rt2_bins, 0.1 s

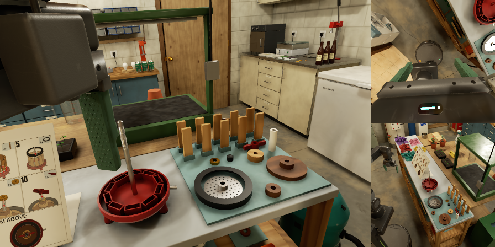R 369 -110 366, 0 0 -100, 0 -100 0, 110. Base. Camera 247 -25 471, 27 -87 -41, -96 -26 -7

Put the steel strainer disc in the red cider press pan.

0 128 128 128 128 128 128 0 132 122 119
